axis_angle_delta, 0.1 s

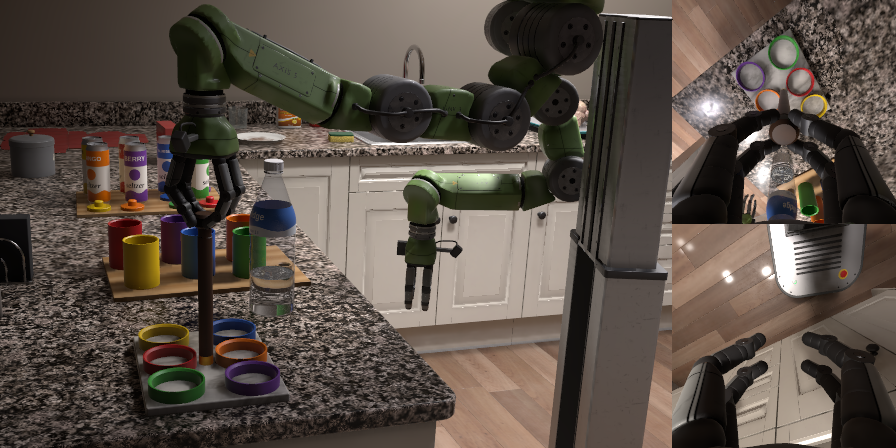R 246 -199 809, 0 0 -100, 12 99 0, 40, tips 18 -28 147, 18 28 146, -18 28 146, -18 -28 146. L 609 431 1152, 0 1 -100, 97 -26 0, 8, tips 19 12 145, 18 -12 145, -18 -11 144, -18 11 144. Base. Camera 388 1614 1471, 3 -96 -26, -100 -3 3

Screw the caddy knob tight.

right position: 0.0 0.0 0.0; rotation: 0.97 0.24 0.02 0.1; gripper: 4.0; thumb: 0.0 0.0 0.0; index: 0.0 0.0 0.0; middle: 0.0 0.0 0.0; ring: 0.0 0.0 0.0
left position: 0.1 0.1 0.0; rotation: -0.17 -0.40 -0.90 0.1; gripper: 0.0; thumb: -0.1 -0.4 -0.2; index: 0.1 0.8 -0.3; middle: 0.2 0.7 -0.3; ring: 0.2 -0.6 -0.3
